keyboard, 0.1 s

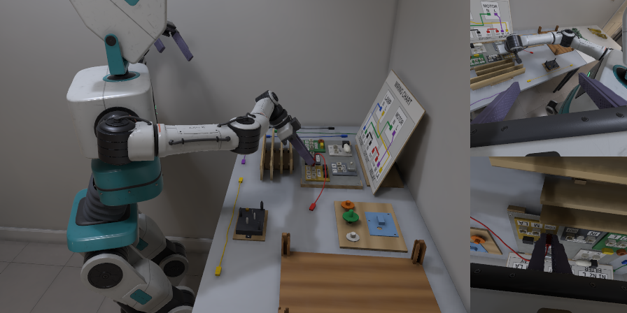R 230 643 1158, 57 82 -9, 14 1 99, 12. L -212 278 1280, 48 58 -66, -53 -40 -74, 128. Base. Camera 699, -2 47 88, 100 5 0

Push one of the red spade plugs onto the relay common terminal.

R> f2 x12
